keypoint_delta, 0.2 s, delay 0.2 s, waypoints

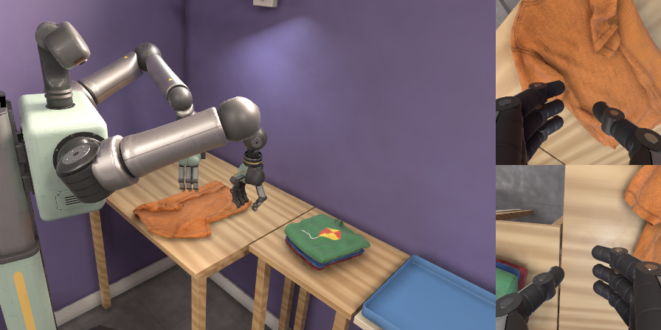R 43 652 1076, -2 100 0, -81 -2 58, 31, tips 0 -25 145, 23 24 147, 0 24 147, -23 24 147. L -161 642 1172, 3 100 2, 1 -2 100, 32, tips 0 25 145, 23 -24 147, 0 -24 146, -23 -24 146. Base. Camera 788, 3 43 90, 100 -6 0

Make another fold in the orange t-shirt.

R482504489504501502487500492t500501500i500499500m500499500r500499500 L516500537494500497511501508t500499500i500501500m500500500r500500500 B500499500
